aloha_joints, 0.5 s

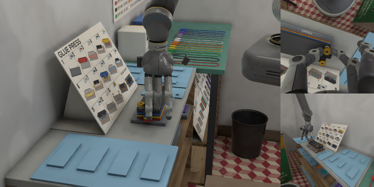R joints -27 29 1 129 -7 25 -100, 417 191 83, 0 0 -100, -54 84 0, 18, tips 0 -22 175, 30 95 176, 0 19 178, -30 95 176. Torso joints 853. Base. Camera -162 1225 616, 49 -78 -39, -85 -52 -1
[-0.478, 0.499, 0.015, 2.260, -0.130, 0.438, -1.745, 0.12, 0.000, -0.022, 0.175, 0.030, 0.095, 0.176, 0.000, 0.019, 0.178, -0.030, 0.095, 0.176, 0.853, 0.000, 0.000, 0.000]

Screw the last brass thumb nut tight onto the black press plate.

[-0.709, 0.512, -0.239, 2.259, 0.190, 0.465, -0.949, 0.02, 0.000, -0.010, 0.170, 0.030, 0.095, 0.177, 0.000, 0.000, 0.170, -0.030, 0.095, 0.176, 0.853, 0.000, 0.000, 0.000]
